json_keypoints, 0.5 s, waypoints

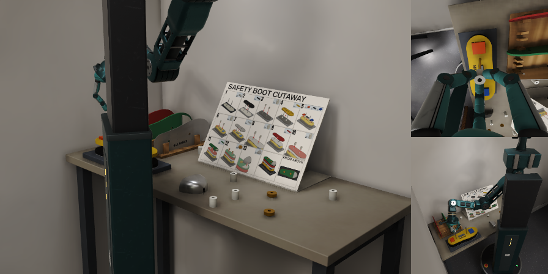R -123 485 251, 0 1 -100, 100 -8 0, 16, tips 0 -15 152, 13 8 152, -15 9 152. Base. Camera -245 -1390 662, 23 94 -27, 97 -24 0
{"arm": {"points": [-122.9, 484.0, 370.8, -141.0, 486.2, 250.9, -105.5, 483.2, 250.8], "thumb": [0.0, -15.5, 152.0], "index": [13.4, 7.8, 152.3], "middle": [-15.0, 8.7, 151.8]}, "base": [0.0, 0.0, 0.000]}

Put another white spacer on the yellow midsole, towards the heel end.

{"arm": {"points": [-122.3, 484.9, 311.0, -133.4, 485.3, 191.1, -112.3, 483.5, 191.0], "thumb": [0.0, -10.1, 149.5], "index": [6.1, 4.9, 148.9], "middle": [-7.6, 4.2, 148.3]}}
